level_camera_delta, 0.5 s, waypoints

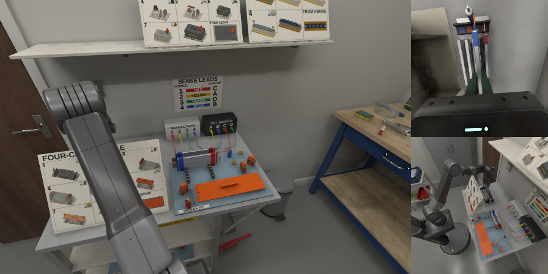R -439 551 692, 0 100 0, -22 0 98, 10. Base. Camera 711, 0 58 81, 100 0 0

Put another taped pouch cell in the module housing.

R500506499500501501490 B500500500
